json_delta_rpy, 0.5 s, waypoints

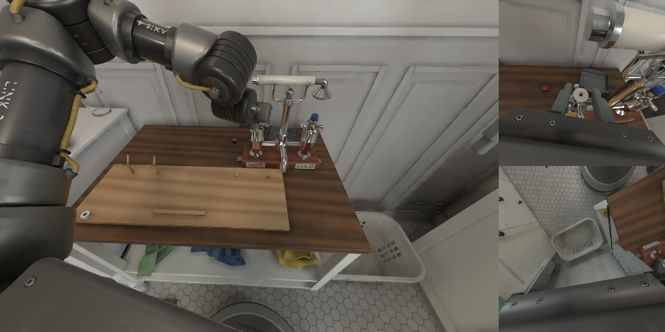R 473 -360 272, 0 0 -100, 0 100 0, 110. L 622 137 191, 84 -3 -54, -3 -100 0, 38. Base. Head 16 44. Camera 129 22 459, 69 20 -70, 27 -96 0

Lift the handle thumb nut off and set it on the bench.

{"right": {"position": {"x": 0.3, "y": 0.0, "z": 0.1}}, "left": {"position": {"x": -0.7, "y": 1.3, "z": 0.1}, "rotation": {"roll": -0.3, "pitch": 0.1, "yaw": -29.2}}, "base": {"forward": 0.1, "left": 0.0, "turn_left": 0.0}}
